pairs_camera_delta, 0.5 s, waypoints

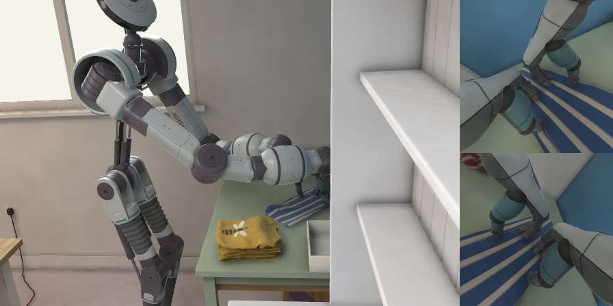R 405 191 1934, 9 93 35, 42 -36 83, 48, tips 21 24 153, 30 92 155, 6 92 155. L 337 169 2005, 8 93 36, -96 18 -24, 47, tips 22 -24 153, 30 -92 154, 6 -92 155. Base. Camera 1685, -7 -93 -35

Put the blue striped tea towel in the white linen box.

R: position x=+0 y=+4 z=+1 rotation rx=+0.6 ry=+0.2 rz=-0.4 grip=-20 thumb thumb_x=+0 thumb_y=+6 thumb_z=+0 index index_x=+0 index_y=-5 index_z=+0 middle middle_x=+0 middle_y=-5 middle_z=+0 | L: position x=+0 y=+3 z=+1 rotation rx=+0.4 ry=+0.1 rz=-0.5 grip=-9 thumb thumb_x=+0 thumb_y=-4 thumb_z=+0 index index_x=+0 index_y=+4 index_z=+0 middle middle_x=+0 middle_y=+6 middle_z=+0 | base forward=+0 left=+0 turn_left=+0.0
